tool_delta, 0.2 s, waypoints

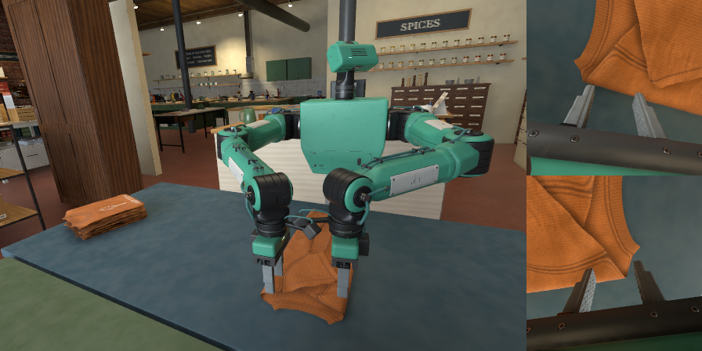R 4 409 523, 0 100 0, -36 0 -93, 49. L 148 401 494, 0 100 1, 27 -1 96, 50. Base. Camera 459, -2 30 95, 100 5 0

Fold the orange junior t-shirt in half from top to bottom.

R500500501 L510480506501500509500 B500500500
